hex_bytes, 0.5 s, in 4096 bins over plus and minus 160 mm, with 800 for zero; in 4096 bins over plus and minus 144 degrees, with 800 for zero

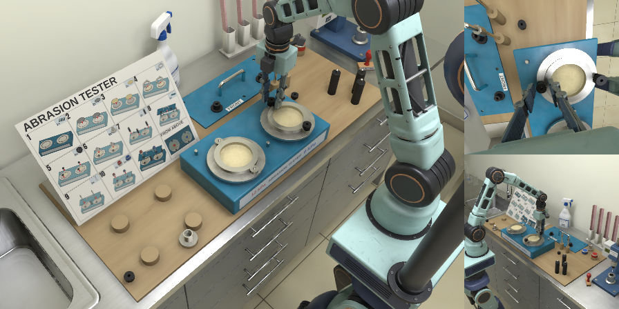R 127 863 945, 1 100 -1, 78 -1 -62, 33. Base. Camera 1002, 1 76 65, 100 -1 0

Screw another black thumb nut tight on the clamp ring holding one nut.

8037FD80080280647BC21800800800
